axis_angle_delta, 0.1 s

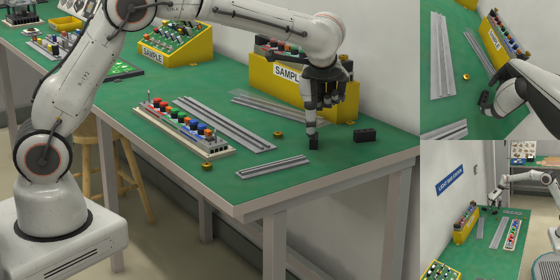R 659 -248 63, 1 2 -100, 84 55 2, 38, tips 21 25 177, 22 107 178, 9 62 106, -14 57 94, -31 55 85. Base. Camera -604 -1176 688, 64 66 -39, 71 -71 -3

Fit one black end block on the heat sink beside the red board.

position: 0.6 -0.6 -0.6; rotation: -0.05 -0.30 0.95 1.6; gripper: 3.8; thumb: 0.0 0.0 0.0; index: 0.0 0.0 0.0; middle: -0.1 0.0 0.0; ring: 0.0 0.0 0.0; little: 0.1 0.0 -0.1
base: 0.0 0.0 0.0
